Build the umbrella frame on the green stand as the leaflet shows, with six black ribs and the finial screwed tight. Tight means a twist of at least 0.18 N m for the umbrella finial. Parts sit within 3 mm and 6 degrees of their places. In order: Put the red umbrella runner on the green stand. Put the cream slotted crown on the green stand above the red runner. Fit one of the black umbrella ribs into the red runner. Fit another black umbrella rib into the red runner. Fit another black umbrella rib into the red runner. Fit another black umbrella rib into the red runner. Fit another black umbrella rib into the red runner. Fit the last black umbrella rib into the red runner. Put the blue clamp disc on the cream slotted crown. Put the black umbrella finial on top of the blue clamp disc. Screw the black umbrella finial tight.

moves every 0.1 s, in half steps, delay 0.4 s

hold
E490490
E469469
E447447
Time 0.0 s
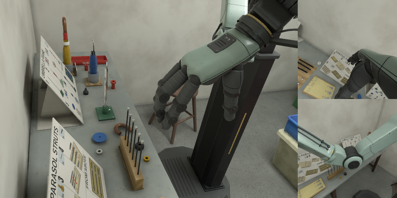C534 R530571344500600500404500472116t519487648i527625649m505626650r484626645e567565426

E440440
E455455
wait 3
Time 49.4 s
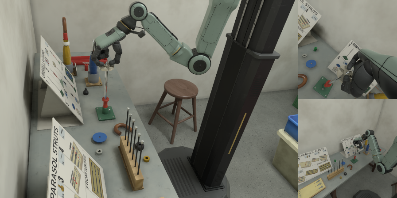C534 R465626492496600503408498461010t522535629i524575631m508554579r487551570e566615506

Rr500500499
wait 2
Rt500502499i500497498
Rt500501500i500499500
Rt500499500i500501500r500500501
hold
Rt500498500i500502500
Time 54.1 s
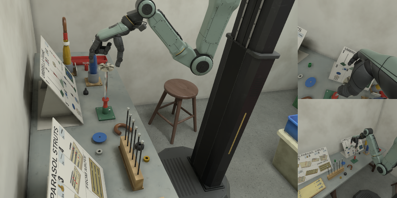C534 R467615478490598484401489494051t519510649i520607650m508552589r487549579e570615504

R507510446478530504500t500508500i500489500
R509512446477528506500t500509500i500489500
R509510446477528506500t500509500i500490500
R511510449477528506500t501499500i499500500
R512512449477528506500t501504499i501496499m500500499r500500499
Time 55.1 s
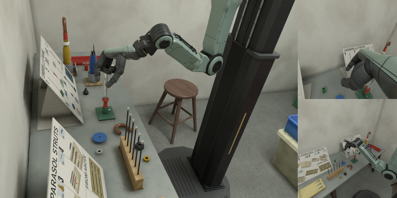C534 R470620448464584459416489553015t520533648i520580649m508552589r487549579e578615507

R519516464476522510500t500501500i500498500m499500500r499500500
R515514469481516507500t500503500r500500499
R510510478486512506500t500506499i500495499m500500498r500500498
R505504489t500499500i500499500m500501500r501500500
R503500497498502501500r500500501
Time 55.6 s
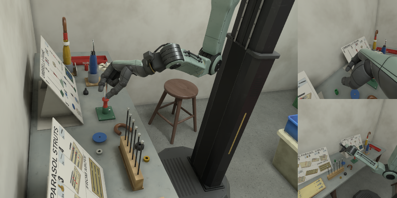C534 R474624436445569454432495573009t519537648i521577649m508552589r487549580e578615507

Rm500500501
hold
B499500500
B492500500
R500500500 B478500500
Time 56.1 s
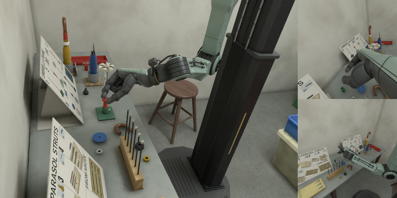C534 R476625432438563452438499579008t519538648i521575650m508553589r487548579e577615507

B465500500
B458500500
B457500500
B463500500
B475500500
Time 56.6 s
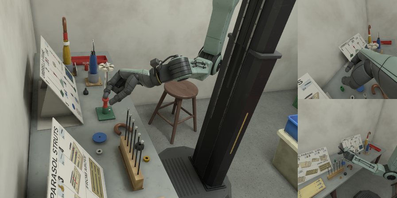C534 R481626433439563452438500579009t519537649i521575650m508552589r487549580e585615509

B489500500
hold
hold
hold
hold
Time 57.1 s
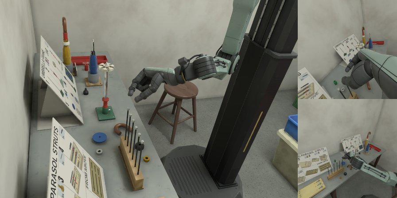C534 R501625439438563452438499579009t519537649i521575650m508552589r487549580e601615514

hold
hold
hold
R498504499
R497508497
